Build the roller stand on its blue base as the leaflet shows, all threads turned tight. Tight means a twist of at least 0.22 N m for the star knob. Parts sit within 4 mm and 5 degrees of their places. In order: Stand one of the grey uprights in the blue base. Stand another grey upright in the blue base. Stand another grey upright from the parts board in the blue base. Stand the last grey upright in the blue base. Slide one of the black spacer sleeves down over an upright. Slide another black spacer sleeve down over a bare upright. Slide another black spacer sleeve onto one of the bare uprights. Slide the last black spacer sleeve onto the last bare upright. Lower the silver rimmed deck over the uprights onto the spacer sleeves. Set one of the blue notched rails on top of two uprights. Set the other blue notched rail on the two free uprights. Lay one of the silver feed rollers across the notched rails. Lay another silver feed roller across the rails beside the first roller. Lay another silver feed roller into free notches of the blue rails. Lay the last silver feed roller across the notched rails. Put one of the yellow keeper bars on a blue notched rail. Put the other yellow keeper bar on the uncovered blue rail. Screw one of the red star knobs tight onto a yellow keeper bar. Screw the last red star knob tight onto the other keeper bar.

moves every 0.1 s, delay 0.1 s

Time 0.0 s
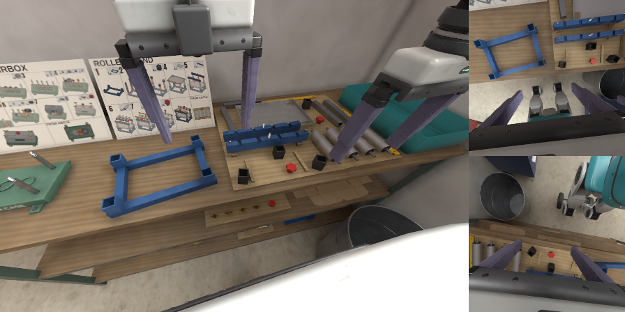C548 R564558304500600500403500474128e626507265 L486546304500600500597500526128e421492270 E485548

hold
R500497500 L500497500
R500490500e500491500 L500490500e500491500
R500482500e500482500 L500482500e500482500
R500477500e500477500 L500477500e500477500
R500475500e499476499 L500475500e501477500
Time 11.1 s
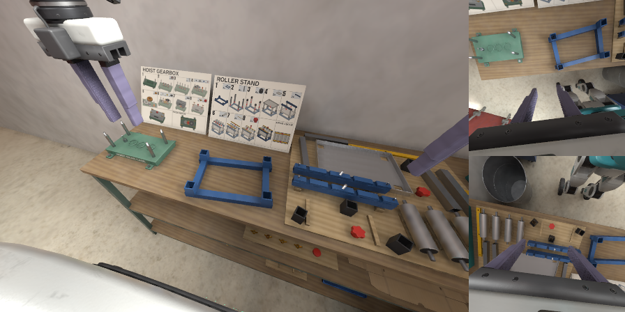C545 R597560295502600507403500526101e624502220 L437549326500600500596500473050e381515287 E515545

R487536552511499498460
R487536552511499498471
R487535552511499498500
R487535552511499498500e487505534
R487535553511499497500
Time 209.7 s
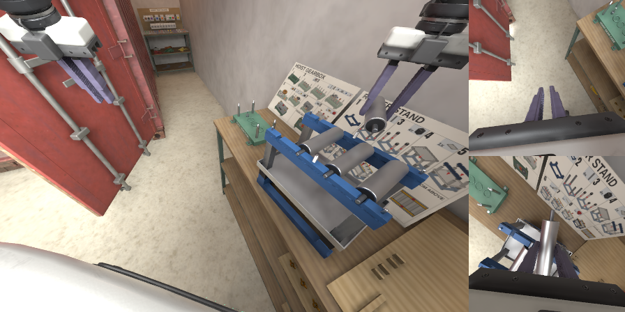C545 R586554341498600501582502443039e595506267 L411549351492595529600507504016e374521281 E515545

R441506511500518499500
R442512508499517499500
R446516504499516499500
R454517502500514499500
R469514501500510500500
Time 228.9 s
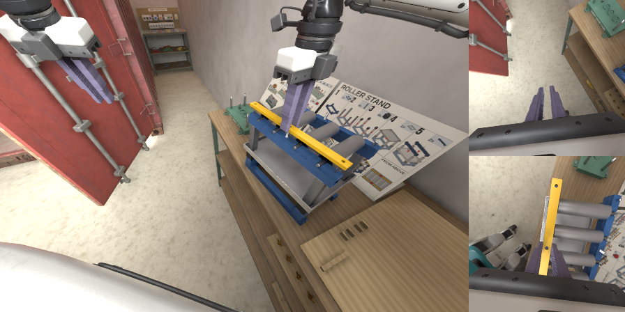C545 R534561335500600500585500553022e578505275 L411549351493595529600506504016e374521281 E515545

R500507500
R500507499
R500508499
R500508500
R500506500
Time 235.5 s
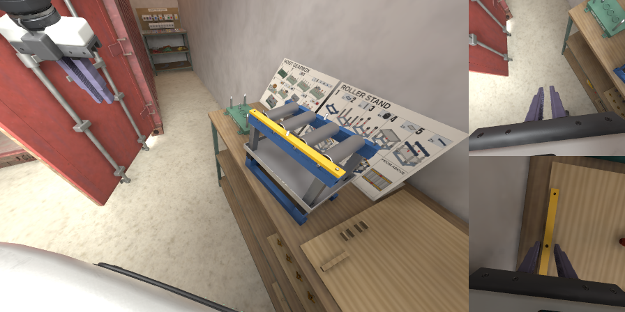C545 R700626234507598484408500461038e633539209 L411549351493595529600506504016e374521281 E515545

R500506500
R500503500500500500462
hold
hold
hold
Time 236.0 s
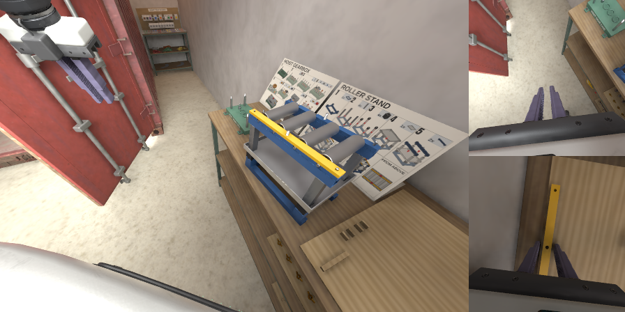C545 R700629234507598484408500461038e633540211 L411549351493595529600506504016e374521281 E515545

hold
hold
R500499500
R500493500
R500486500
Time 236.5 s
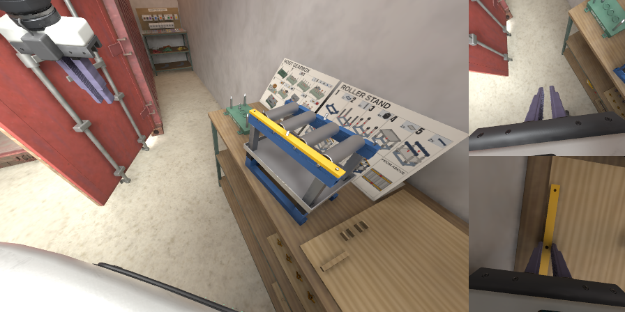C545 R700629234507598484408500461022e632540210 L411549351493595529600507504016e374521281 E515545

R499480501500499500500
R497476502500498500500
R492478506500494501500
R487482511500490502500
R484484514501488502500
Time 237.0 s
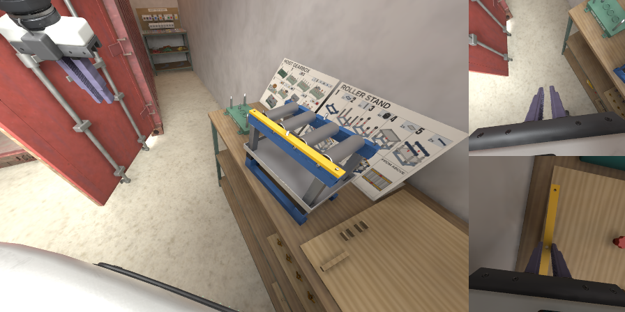C545 R698619236507598484411499455022e633537205 L411549351492595529600507504016e374521281 E515545

R482485515501488503500
R480485515500488503500
R478484517500486503500
R474482521501482504500
R468478526501479505500
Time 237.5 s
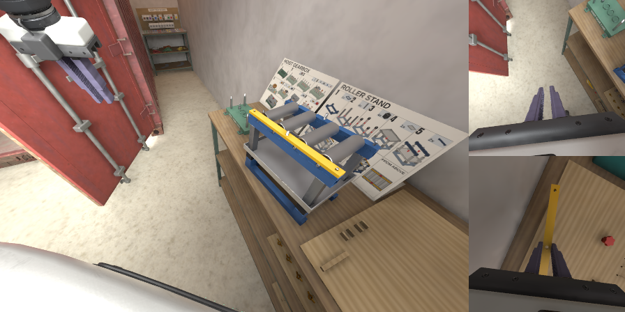C545 R687611245506599487425496433022e632536199 L411549351492595529600507504016e374521281 E515545

R462474531501476505500
R458472534502473506500
R456472535503473506500
R456472535503473506500
R456472536503473506500e500490514
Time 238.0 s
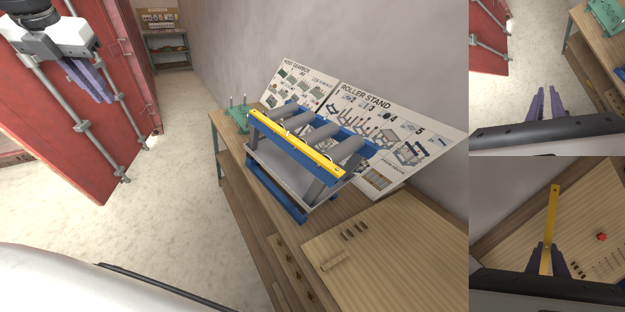C545 R665597262502600492466493406022e632534199 L411549351492595529600507504016e374521281 E515545

R456471536503473506500e500486517
R457471536504473506500e500485521
R457472536504473506500e499487523
R457473536504473505500e498487526
R457473536504473504500e496485526
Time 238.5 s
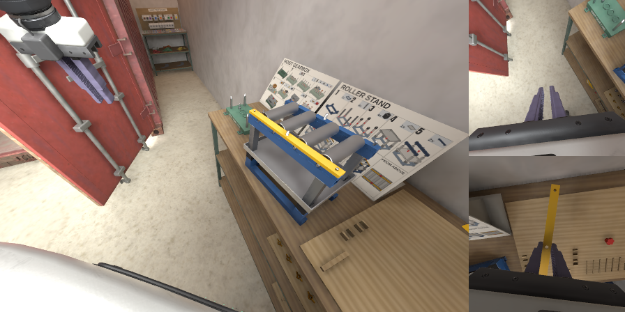C545 R642582282494600498518499402022e632528209 L411549351492595529600507504016e374521281 E515545

R457473537505473503500e494482528
R458474537505473502500
R458474538505473501500
R458475538505473501500
R459476539506473500500
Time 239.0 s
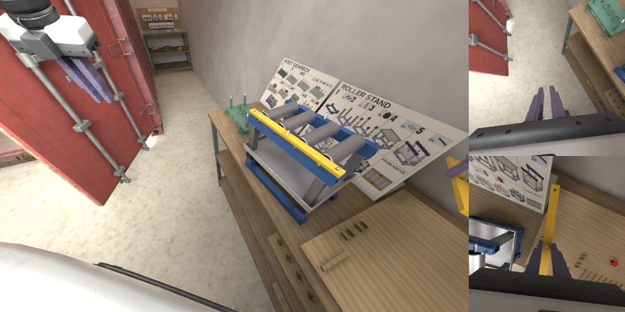C545 R618568302490599502565508425022e628518226 L411548351492595529600507504016e374521281 E515545

R459477540506473500500
R460479541506473499500
R460481541506472498500
R461482542506472498500
R462484542507473498500
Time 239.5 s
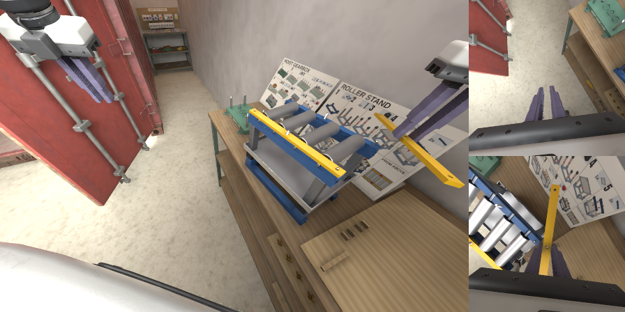C545 R596557325489599506595512470022e617511247 L411548351492595529600507504016e374521281 E515545

R463488542507473497500
R464491542506473497500
R467495541506473496500
R470500538506473496500
R476505532506475496500
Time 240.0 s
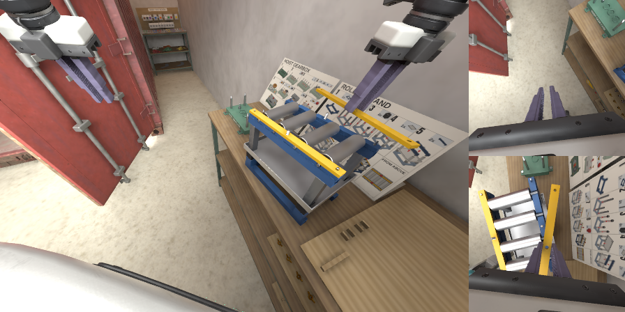C545 R576553347490599511597507523022e597509267 L411549351492595529600507504016e375521281 E515545

R483509524505478497500
R491509514504485498500
R497507507502491498500
R500503502501495499500
R500501500
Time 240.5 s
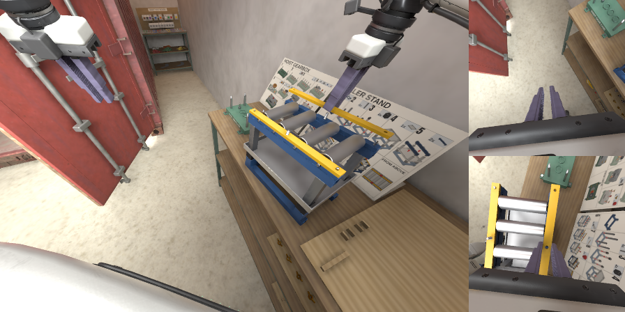C545 R569558357491599514585501552022e585512275 L411548351492595529600507504016e374521281 E515545

hold
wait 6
R500498499
hold
hold
hold
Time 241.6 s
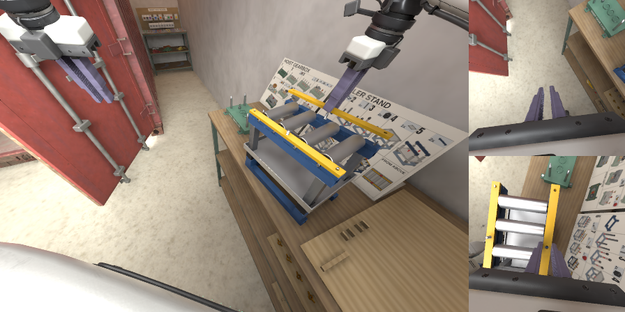C545 R570558357490598515585501553022e586512275 L411548351493595529600507504016e374521281 E515545

R499500500501500499500
R499503501
R499505500
R499507500
R500508500
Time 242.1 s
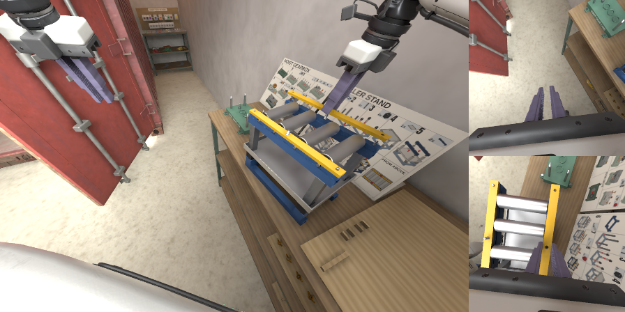C545 R569560357491598515585499553022e587513275 L411548351493595529600507504016e374521281 E515545

R500509499
R500509499
R500508499
R500506500e503499498
R500503500
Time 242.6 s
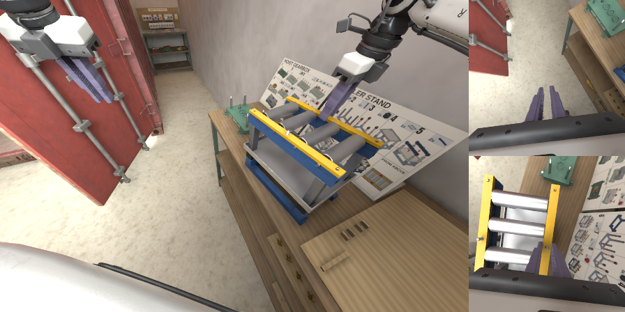C545 R569565357491598515585499553022e589515274 L411549351493595529600507504016e374521281 E515545

hold
hold
hold
R500499500
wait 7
R500500500500500500513
hold
hold
hold
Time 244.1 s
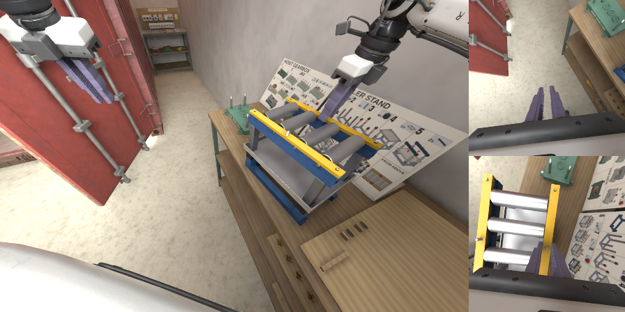C545 R569566357491598515585500553028e589515274 L411549351493595529600506504016e374521281 E515545

hold
hold
R500498500
R500492500
R500485499
R501481497
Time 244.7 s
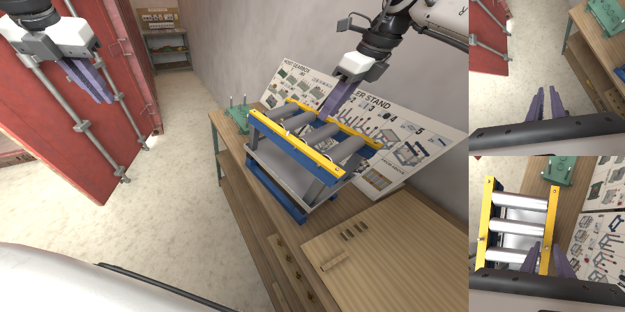C545 R569564357491598515585500553035e589514274 L411549351493595529600507504016e374521281 E515545

R503480492500499499500
R509484479499498499500
R515489464498498499500
R521493451497498499500
R524494444496498498500
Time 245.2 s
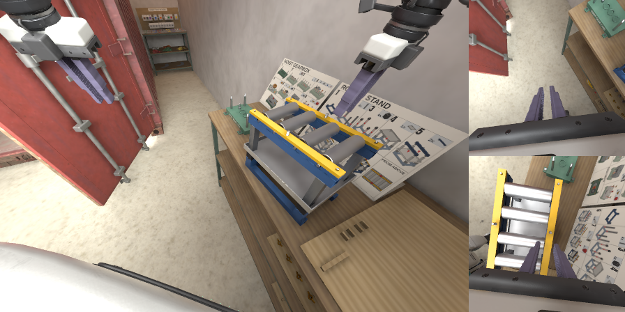C545 R574555345493599514584499555035e596509268 L411549351493596529600506504016e374521281 E515545

R524495442496498498500
R524496441496497498500
R525496441495497498500
R524496441495497498500
R524495442495497498500e522503458
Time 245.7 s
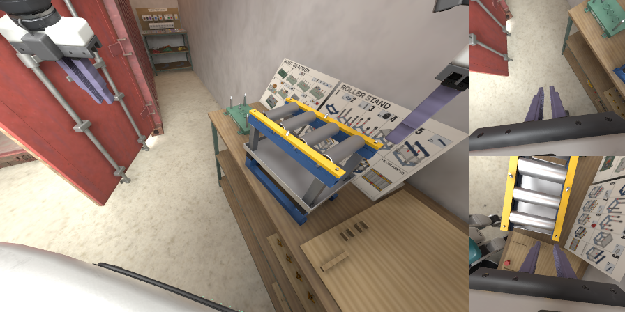C545 R587553314496600508581498559035e617510246 L411549351493596529600506504016e374521281 E515545

R524494443495498498500
R523494445495498499500
R521494450496498499500e512504461
R515496463497498499500e507501470
R509497478
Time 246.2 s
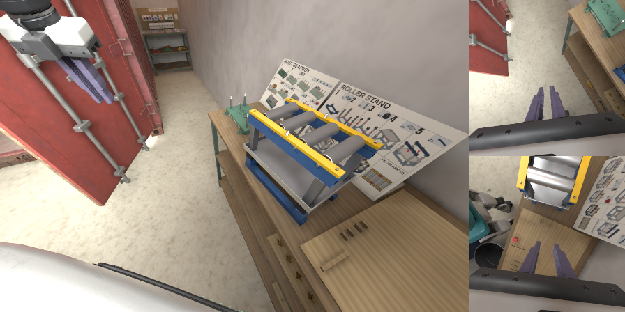C545 R599550285499600502578499562035e627513223 L411549351493595529600506504016e374521281 E515545

R504499491
R501499498
hold
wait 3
R500501501
hold
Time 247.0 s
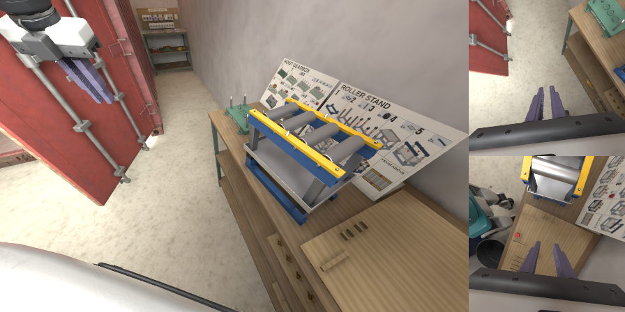C545 R601549281499600501578500563035e629514218 L411549351493595529600507504016e374521281 E515545

hold
hold
B500500497
B500500490
B500500479
L501500500 B500500469
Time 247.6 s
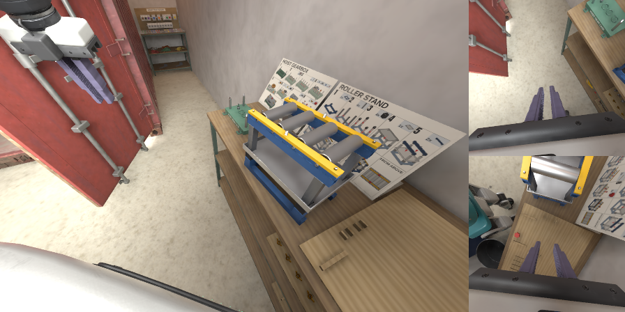C545 R601549281500600500578500563035e629514219 L411549351493595529600506504016e375521281 E515545

R501500499 B500500459
L501500501 B500500451
B500500443
R501500500 L501500500 B500500436
B500500430
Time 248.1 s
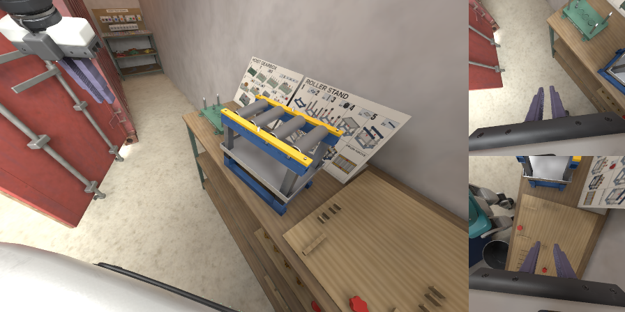C545 R601549281500600501578500562035e629514218 L411549351493596529600506504016e375521281 E515545

L501499500 B500500426
R500500499 B500500423
B500500421
L500500500 B500500421
B500500422
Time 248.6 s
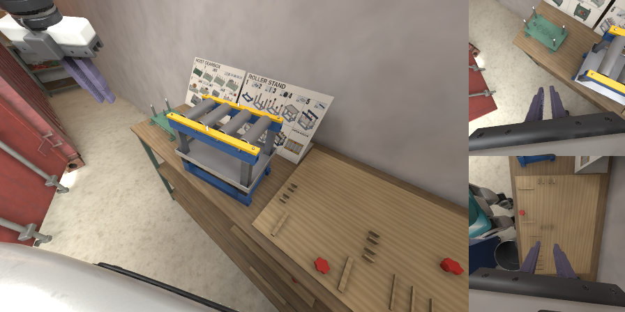C545 R601549281499600501578500562035e629514218 L412549351493596529600507504016e375521281 E515545

B500500425
B500500429
B500500434
B500500440
B500500447
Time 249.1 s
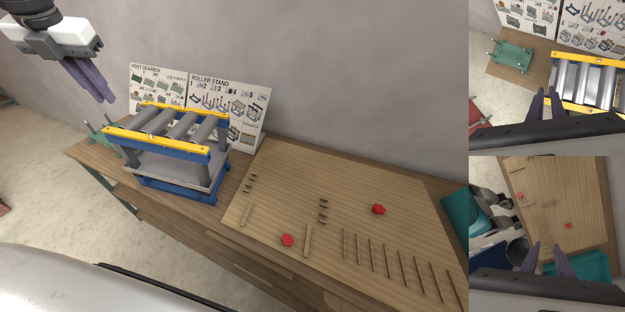C545 R601549281499600501578500563035e629514218 L411549351492596529600507504016e375521281 E515545

L499500499 B500500456
R499500501 B500500466
B500500475
L499500500 B500500485
R500500501 L499500500
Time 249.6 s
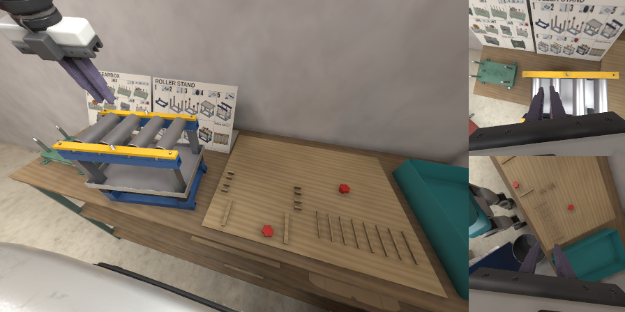C545 R601549281499600501578500563035e629514218 L411549351492596529600507504016e375521281 E515545

hold
hold
hold
L500500499
hold
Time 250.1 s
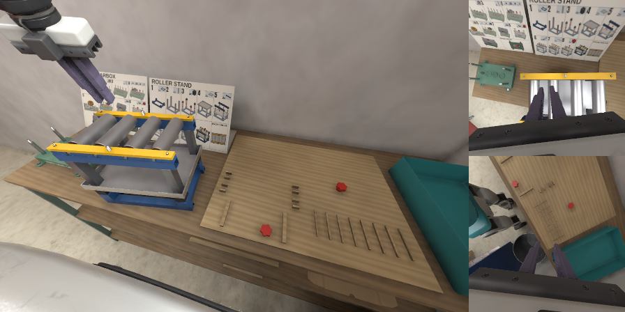C545 R601549281500600501578500562035e629514219 L411549351493595529600507504016e375521281 E515545

hold
L507500499500499500536
L518500497499498500500
L533500494497496500500
L545500491496493500500
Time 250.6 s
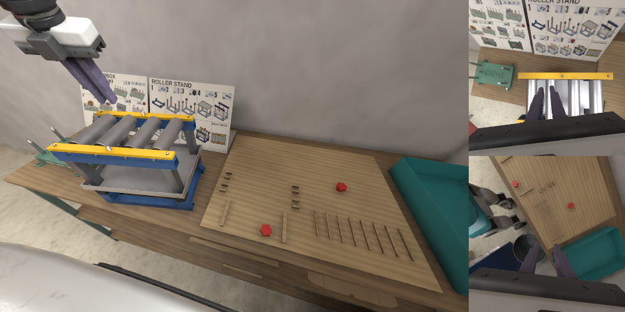C545 R601549281500600501578500562035e629514219 L415549350492596528600506506016e376520282 E515545

L553503487496490500500
L556507483495489499500e528478521
L555511481494489499500e529476518
L554514479495489498500e530481518
L553519477495489498500e529489518
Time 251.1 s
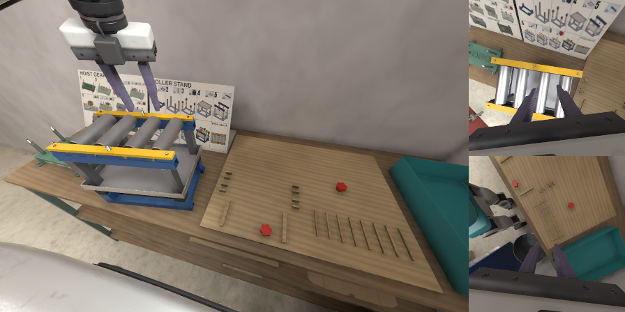C545 R601549281500600501578500563035e628514219 L445552342488598517597508525052e393508296 E515545

L551522476495490498500e529494518
L549525475496491497500e527497516
L547527474497492497500e526499515
L545529473497494497500e526502515
L544531473497495496500e527503514
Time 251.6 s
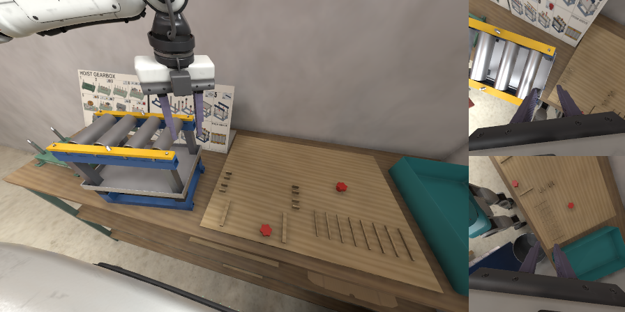C545 R601549281500600500578500562035e628514219 L470564329488599508592507540052e406505303 E515545

L543534473498496496500
L542535473498496496500
L540536473498497496500e531515514
L539536473498497497500
L538537472498497497500
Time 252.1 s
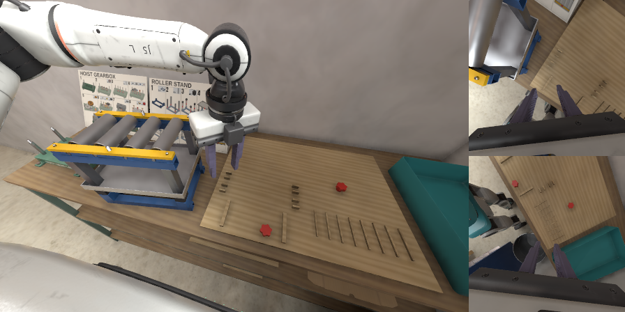C545 R601550281500600500578500562035e628514219 L493583314493600504588504546052e423510311 E515545

L537538473499498497500
L536540474499499497500
L535540475499499497500
L531538477499499497500
L526533481500499497500
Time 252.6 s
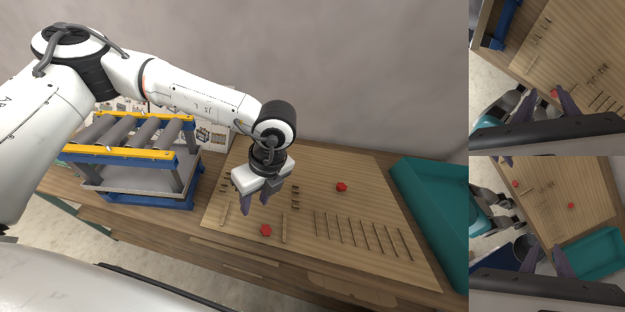C545 R601549281500600501578500562035e628514219 L513604299497600501587502550052e444519316 E515545

L518524487500499498500
L510514493
L504508498
L501504499500500499500
hold
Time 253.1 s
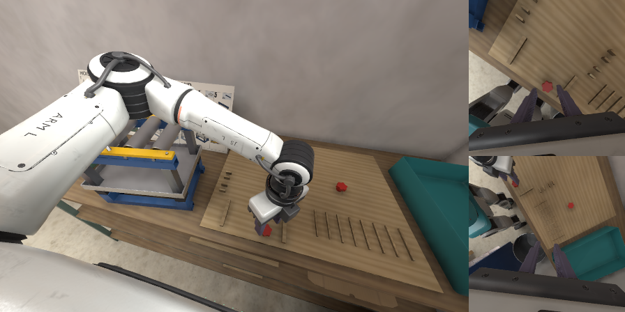C545 R601549281500600501578500563035e628514219 L522616293499600500586500551052e454526316 E515545

L500500500
hold
hold
L500506500499500500500
L501512500
L501518501
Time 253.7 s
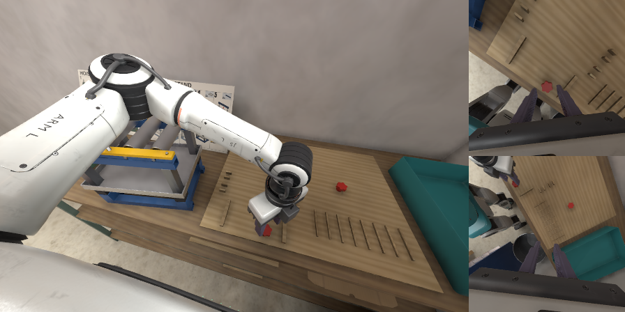C545 R601549281500600501578500562035e629514219 L522617293500600500586500551052e454527316 E515545

L500520500
L500517500e503506500
L500511500
L500506500
L500503500500499500460
